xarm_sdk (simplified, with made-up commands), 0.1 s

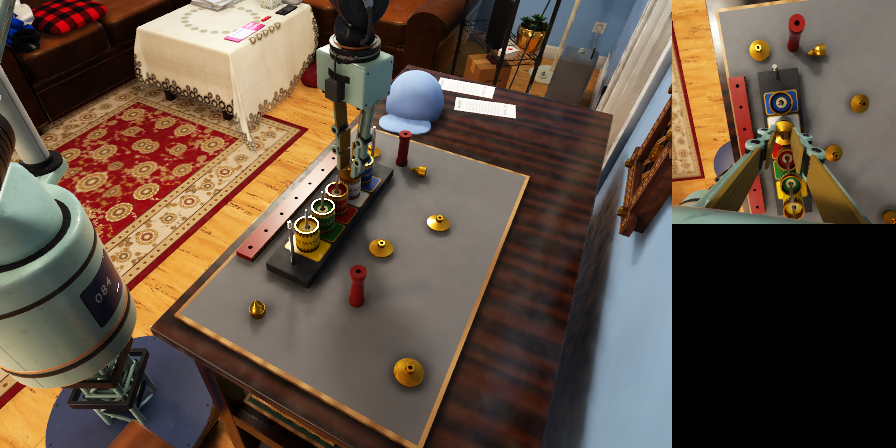R 657 200 128, 0 0 -100, 72 -70 0, 28. Camera 622 -562 707, 0 70 -71, 100 0 0
arm.set_servo_cartesian([656.7, 200.0, 128.2, -179.9, 0.1, 45.9])
arm.set_gripper_position(136)

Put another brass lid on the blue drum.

arm.set_servo_cartesian([656.6, 200.1, 136.2, -179.9, 0.1, 45.9])
